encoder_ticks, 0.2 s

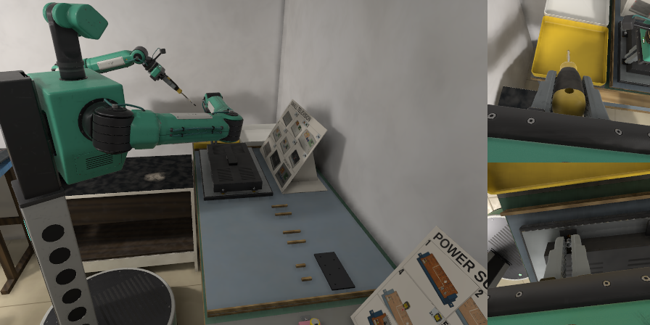R joints 79 4 -86 70 -101 89 3, 637 78 70, 0 0 -100, 89 -45 0, 8. L joints 86 79 -71 118 -91 59 9, 588 360 300, 62 -35 -70, -51 -86 -1, 33. Torso joints 649. Base. Camera -192 -1115 684, 58 68 -45, 77 -64 3
2951,2088,1073,2843,895,3065,2082,8,3027,2952,1241,3386,1010,2717,2153,33,649,0,0,2048

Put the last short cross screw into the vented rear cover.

2944,2087,1068,2840,890,3057,2080,0,3027,2953,1241,3386,1010,2716,2153,0,649,0,0,2048
